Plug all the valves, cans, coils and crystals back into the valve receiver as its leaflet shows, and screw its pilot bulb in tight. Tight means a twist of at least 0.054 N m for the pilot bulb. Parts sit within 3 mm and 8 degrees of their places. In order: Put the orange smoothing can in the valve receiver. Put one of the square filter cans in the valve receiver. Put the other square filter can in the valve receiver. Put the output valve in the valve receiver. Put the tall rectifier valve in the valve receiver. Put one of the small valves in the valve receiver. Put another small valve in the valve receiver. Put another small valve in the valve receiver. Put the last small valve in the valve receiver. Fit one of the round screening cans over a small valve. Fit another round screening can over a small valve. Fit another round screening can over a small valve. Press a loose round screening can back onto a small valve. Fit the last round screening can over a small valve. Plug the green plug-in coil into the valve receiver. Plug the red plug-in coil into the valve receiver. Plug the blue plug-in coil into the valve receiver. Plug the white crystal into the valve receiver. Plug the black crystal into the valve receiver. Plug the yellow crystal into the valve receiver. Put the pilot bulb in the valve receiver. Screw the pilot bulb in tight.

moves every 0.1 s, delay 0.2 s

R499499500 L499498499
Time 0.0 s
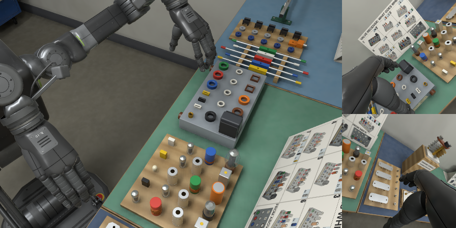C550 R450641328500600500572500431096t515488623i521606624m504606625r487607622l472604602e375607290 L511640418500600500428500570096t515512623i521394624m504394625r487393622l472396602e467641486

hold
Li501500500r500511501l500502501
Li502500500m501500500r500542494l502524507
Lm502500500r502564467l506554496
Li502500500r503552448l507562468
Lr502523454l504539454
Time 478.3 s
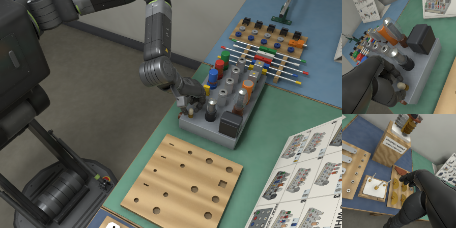C550 R419641276500600500572500431096t515488623i521606624m504606625r487607622l472604602e326616281 L515685407500600500411500454009t515471624i516437625m507456572r490459564l478459558e487613470

Lt501487497i502514497
Lt498489497
Li502512496
Lt497489497
Lt498488496i503512495
L499500501
Lt498487496
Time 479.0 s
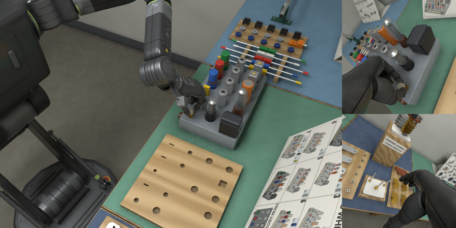C550 R419641276500600500572500431096t515488623i521606624m504606625r487607622l472604602e326616281 L515685407500600500411500454003t515467624i516442626m507456572r490459564l478459558e487612470

Li502512496
hold
Lt498488497
Lt495502500i502498500
Lt493504500i503496500
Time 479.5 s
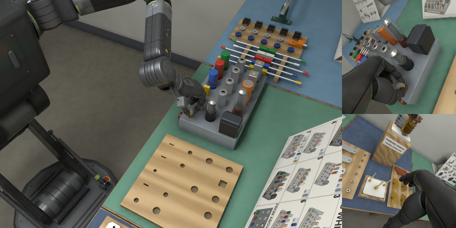C550 R419641275500600500572500431096t515488623i521606624m504606625r487607622l472604602e326616281 L515685406500600500411500454001t514466624i520443626m507456572r490459564l478459558e487613470

Lt494504500i502495500
Lt500504500i499496500
Lt505503500i495497500
Lt507502500i493498500
Lt506500500i495501500
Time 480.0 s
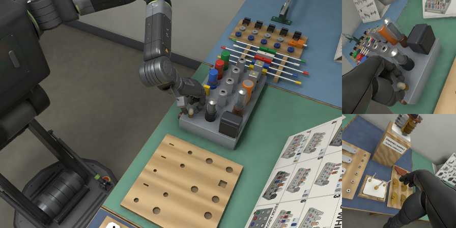C550 R419641276500600500572500431096t515488623i521606624m504606625r487607622l472604602e326616281 L515685407500600500411500454009t511471624i520438625m507456572r490459564l478459558e487613470

Lt503495499i498505499
Lt502489498i501511498
Lt501486497i502514497
Lt498488497i502513497
hold
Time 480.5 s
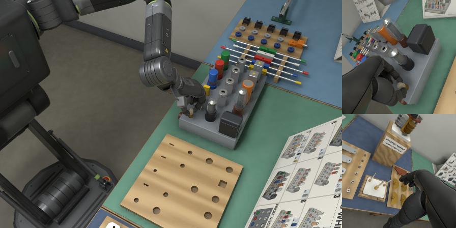C550 R419641276500600500572500431096t515488623i521606624m504606625r487607622l472604602e326616281 L515685407500600500411500454003t516467624i516442625m507456572r490459564l478459558e487613470

Lt498489497i502512496
hold
Lt498489497
hold
Lt498488496i503512495
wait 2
Lt500491497i501509497
Lt499498499i501502499
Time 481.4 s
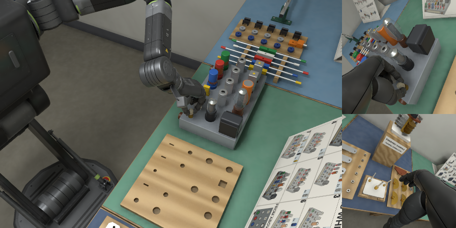C550 R419641275500600500572500431096t515488623i521606624m504606625r487607622l472604602e326616281 L515685407500600500411500454002t515466624i519443625m507456572r490459564l478459558e487613470

Lt497504500i501496500
Lt496505500i501495500
Lt498504500i500496500
Lt501503500i498497500
Lt503501500i497499500
Lt501500500i499500500
Li500499500
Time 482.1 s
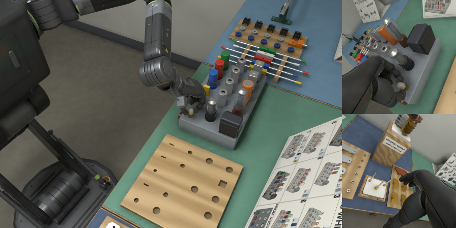C550 R419641276500600500572500431096t515488623i521606624m504606625r487607622l472604602e326616281 L515685407500600500411500454010t513471624i518437625m507456572r490459564l478459558e487613470

Lt501499500i498499500m499501502r500501501l500501501
Ll501502502
Lt501498500i498501500r500501502
Lt501496500i500504500
hold
Li500505500
Lt500502500i500505500
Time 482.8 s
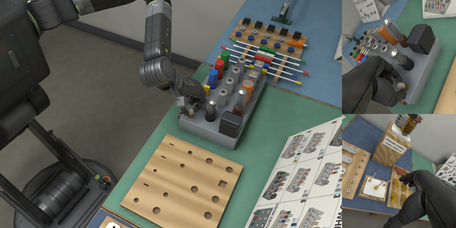C550 R419641276500600500572500431096t515488623i521606624m504606625r487607622l472604602e326616281 L515685407500600500411500454006t515469624i516438625m506457574r490460566l479461560e487613470

Lt500501500i500502500
Lt501487496i502513495m500500499r500500498l500499498
Lt503473490i505525488m500500497r500500497l500500497
Lt505466484i507532481l501500497
Lm500500497r500500497l501500497
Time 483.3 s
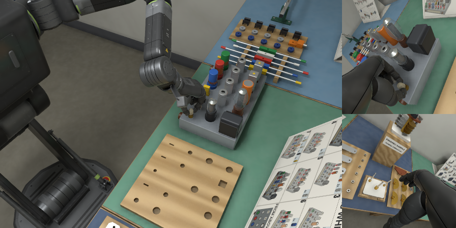C550 R419641276500600500572500431096t515488623i521606624m504606625r487607622l472604602e326616281 L515685407500600500411500454002t515467624i516443625m506457573r490460565l479461558e487613470

Lt505467484i507532482m500500497r500500497
Lt504471487i506528485m500500497l500500497
Lt503478492i504521491m500500497r500500497l500500498
Lt502486496i503514495m500500497l500500498
Lm500500497r500499497l500499498
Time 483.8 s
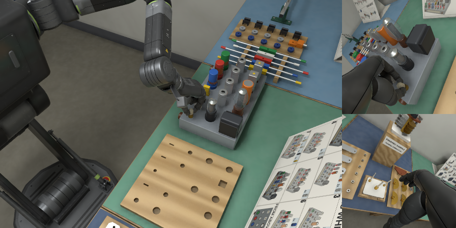C550 R419641276500600500572500431096t515488623i521606624m504606625r487607622l472604602e326616281 L515685407500600500411500454001t515466623i516443625m506456569r490460561l479461554e487613470

Lt502485495m500500497r500499497l500499498
Lm500500497
hold
Lm500499498r500499499l500499499
hold
hold
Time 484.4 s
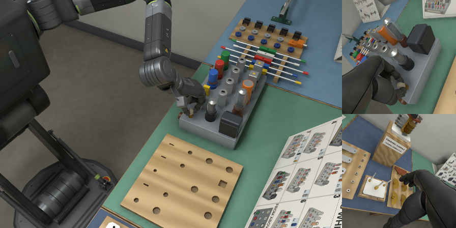C550 R419641276500600500572500431096t515488623i521606624m504606625r487607622l472604602e326616281 L515685407500600500411500454002t515466624i518442625m506455563r490458556l478458551e487613470

Lr499498499l500499500
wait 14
L500499501500502500500
L500499501500504500500
L500499501500505500500
L500499501500504500500
L500499501500504500500
L500499501500504500500
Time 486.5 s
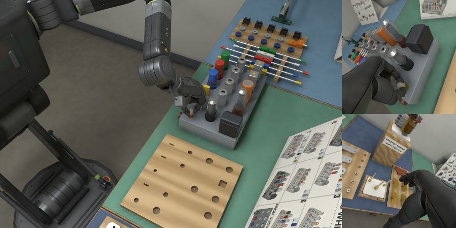C550 R419641276500600500572500431096t515488623i521606624m504606625r487607622l472604602e326616281 L515685407500600500409500458002t515466624i518442625m506455563r490457556l478458551e487613472

L500499501499504500500
L500499501499504500500
L500499501500505500500
L500499501500505500500
L500499501500504500500
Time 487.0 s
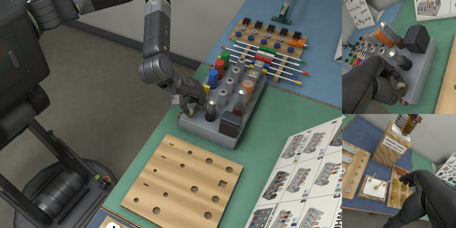C550 R419641276500600500572500431096t515488623i521606624m504606625r487607622l472604602e326616281 L515685407500600500407500464002t516466624i518442625m506455563r490457556l478458551e487613474

L500499501500504500500
L500499500500504500500
L500499500500505500500
L500499501500504500500
L500499501500504500500t499485495i501515494
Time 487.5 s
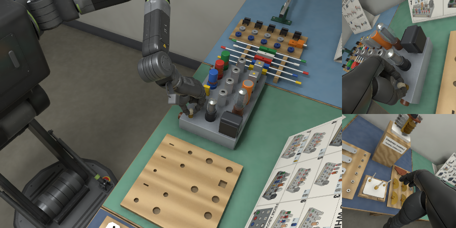C550 R419641276500600500572500431096t515488623i521606624m504606625r487607622l472604602e326616281 L515685407500600500404500471002t517466624i518443625m506455563r490457556l478458551e486613475

L500500501500504500500
L500499501500505500500
L500499501500505500500
L500499501499504500500
L500499501499504500500
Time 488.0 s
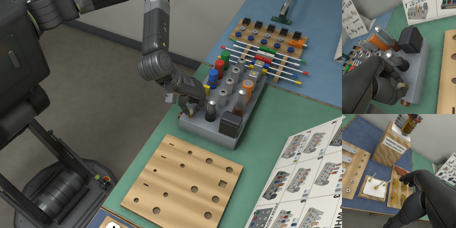C550 R419641276500600500572500431096t515488623i521606624m504606625r487607622l472604602e326616281 L515685407500600501402500479002t516466624i516443625m506455563r490457556l478458551e486613477

L500499501500504500500t498481493i503518492
L500499501500505500500t499478491i504522490
L500499501500504500500t499475489i504525488
L500499501500503500500t500471487i506528485
L500499501500502500500t500469485i506531483
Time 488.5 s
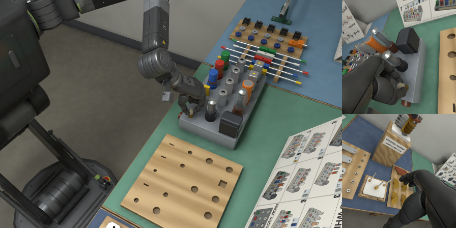C550 R419641276500600500572500431096t515488623i521606624m504606625r487607622l472604602e326616281 L515685407500600500401500486002t517466624i516443625m506455563r490457556l478458551e485613479

L500499501500502500500t500467484i506532482
L500499502500502500500
hold
L500499502500501500500
L500499502500502500500
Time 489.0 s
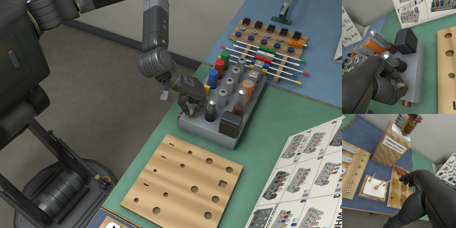C550 R419641276500600500572500431096t515488623i521606624m504606625r487607622l472604602e326616281 L515685407500600500401500489001t517465624i516444625m506455563r490457556l478458551e485614480

hold
hold
hold
Lt498476490i504523489
Lt499493498i501507498
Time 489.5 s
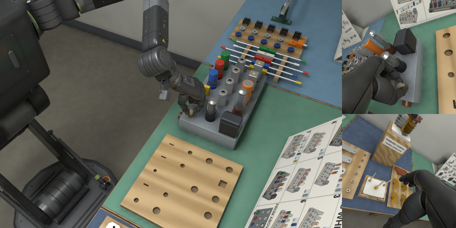C550 R419641275500600500572500431096t515488623i521606624m504606625r487607622l472604602e326616281 L515685407500600500400500491001t517465624i516444625m506455563r490457556l478458551e485614480

Lt500501500i500499500
Lt500501500i499499500
Lt500501500i500498500
Lt499501500i499498500
Lt499505500i499493500m500500502r500501502l500501501
Lt498510500i499490500m500502504r500502504l501502503
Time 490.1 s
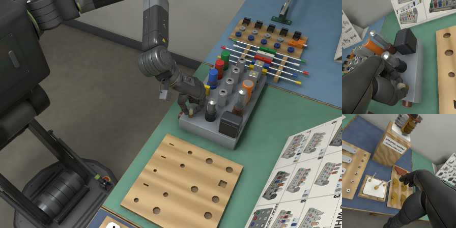C550 R419641276500600500572500431096t515488623i521606624m504606625r487607622l472604602e326616281 L515685407500600500400500491005t517468624i516441625m506455563r490457556l478458551e485614481

Lm500501507r501503505l501502506
Lt499505500i500495500m500500504r500501506l500501504
Lt499500500i500498500m500500502
Lm500500502r500500504l500500502
Lr500500502
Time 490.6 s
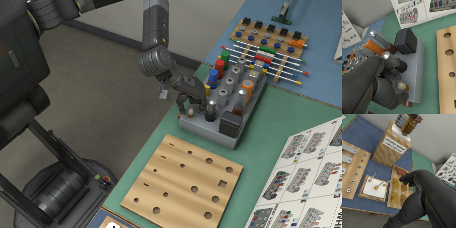C550 R419641276500600500572500431096t515488623i521606624m504606625r487607622l472604602e326616281 L515685407500600500400500491019t516478624i515431625m506456569r490460562l478460556e485614481

Lm500500502r500500502
Lm500500502l500500502
Lm500500502r500500501
Lm500500502
Lm500500502l501501501
Lm500500502
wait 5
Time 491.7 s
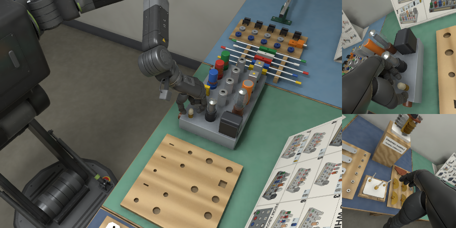C550 R419641276500600500572500431096t515488623i521606624m504606625r487607622l472604602e326616281 L515685407500600500400500491018t515476624i515430625m506457574r490460566l479461560e485614481

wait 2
L499499500500494500500
L499499500500487500500
L499499500500483500500
L500499501500481499500
L500499501500482499500
L500499501500482500500
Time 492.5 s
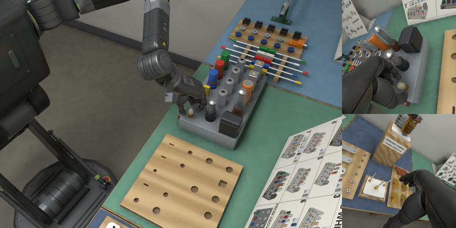C550 R419641276500600500572500431096t515488623i521606624m504606625r487607622l472604602e326616281 L515685407500600500404500471018t515476624i515430625m506457574r490460566l479461560e486614476

L499500501500482500500e504498483
L499499501500482500500
L500499500500482500500
L500500500500482500500
L499500501500482500500
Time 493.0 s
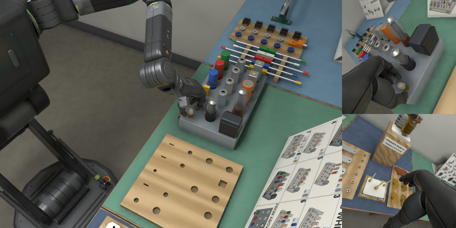C550 R419641276500600500572500431096t515488623i521606624m504606625r487607622l472604602e326615281 L515685407500600500418500443018t515476624i515430625m506457574r490460566l479461560e488614468

L499500501500483500500
L500499501500489500500
hold
hold
Lt500497500i500502500
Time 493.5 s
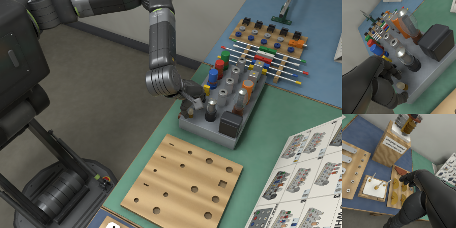C550 R419641275500600500572500431096t515488623i521606624m504606625r487607622l472604602e326615281 L515685406500600500432500427018t515476624i515430625m506457574r490460566l479461560e489615463

Lt500495500i500504500
Li500504500
Lt500496500i500505500
Lt500496500i500505500
Lt500496500i500505500
Lt500496500i500505500
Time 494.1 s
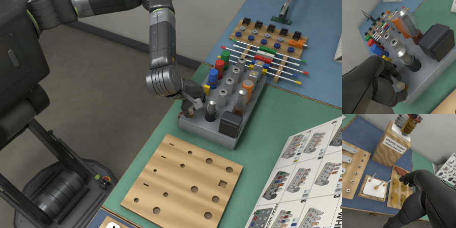C550 R419641276500600500572500431096t515488623i521606624m504606625r487607622l472604602e326615281 L515685406500600500432500427010t515471624i516435625m506457574r490460566l479461560e489615463

Lt500496500i500505500
Lt500496500i501505500
Lt499500500i500502500
Lt501487496i502514495m500500499r500500499l500499498
Lt503474489i505526488m500500497r500500497l500500497
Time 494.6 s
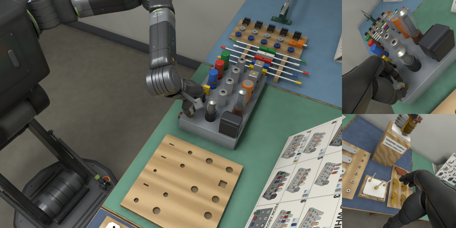C550 R419641276500600500572500431096t515488623i521606624m504606625r487607622l472604602e326615281 L515685407500600500432501427003t515467624i516441626m506457574r490460566l479461560e489615463

Lt504465483i507534481l501500497
Lt504467483m500500497r500500497l501500497
Lt504466483i507533481m500500497r500500497
Lt504469486i506531484m500500497l500500498
Lt502477490i504524489m500500497r500500497l500500498
Lt502485495i503516494m500500497l500500498
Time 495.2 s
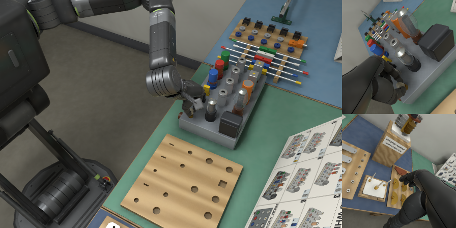C550 R419641275500600500572500431096t515488623i521606624m504606625r487607622l472604602e326615281 L515686406500600500432501427000t515465624i516442625m506457569r490460561l479461555e489615463

Lm500500497r500499497l500499498
Lm500500497r500499497l500499498
Lm500500497l500499498
hold
Lm500499498r500499499l500499499
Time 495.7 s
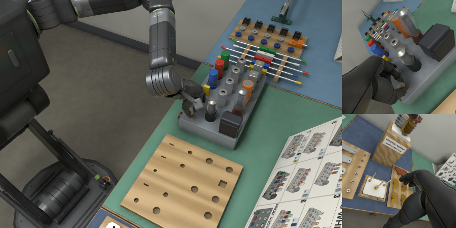C550 R419641276500600500572500431096t515488623i521606624m504606625r487607622l472604602e326615281 L515685407500600500432501427001t516465624i518442625m507457564r490459557l479460552e489615463

hold
hold
Lm500499500r499499499
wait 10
L499499501500502500500
L499499501500504500500
L500499501500505500500
L500499501499504500500
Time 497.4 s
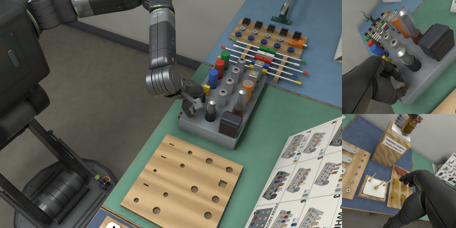C550 R419641276500600500572500431096t515488623i521606624m504606625r487607622l472604602e326615281 L515685407500600501430501428002t516465624i518442626m507455563r490458556l478459551e489615464

L500499501499504500500
L500499501500504500500
L500499501500505500500
L499499501500505500500
L499499501500504500500
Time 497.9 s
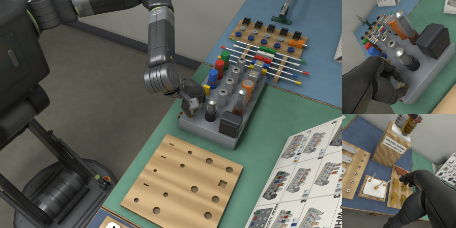C550 R419641276500600500572500431096t515488623i521606624m504606625r487607622l472604602e326615281 L515685407500600500425500434002t517465624i518442625m507455563r490458556l478459551e489615465

L500499501500504500500
L500499501500504500500
L500499501500505500500t499480493i502520492r500499500
L500499501500504500500t500477491i503523490
L500499501500504500500t500473488i503526487
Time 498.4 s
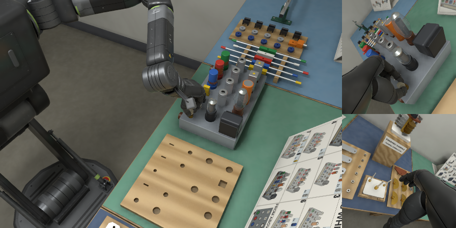C550 R419641276500600500572500431096t515488623i521606624m504606625r487607622l472604602e326615281 L515685407500600501421500439002t517465624i518443625m507455563r490458556l478459551e488615467

L499499501500504500500t501470486i503529485
Lt502467484i506531483
L498499502499502500500t503466483i507533481
L499499502
L499499502500502500500t502467483
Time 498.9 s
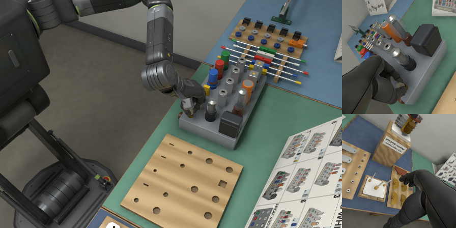C550 R419641275500600500572500431096t515488623i521606624m504606625r487607622l472604602e326615281 L515685406500600500417500444000t516464624i517443625m507455563r490457556l478459551e488615468

hold
hold
L499499502500501500500
L499499502500502500500
L499499502500502500500
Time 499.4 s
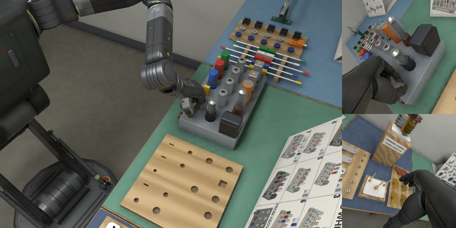C550 R419641275500600500572500431096t515488623i521606624m504606625r487607622l472604602e326615281 L515686406501600500416501445000t516464624i516443625m507455563r490457556l478459551e488615468

L499499503500503500500
L499499503500504501500
L499499503500504501500
L499499503500504500500
L499499503500504500500
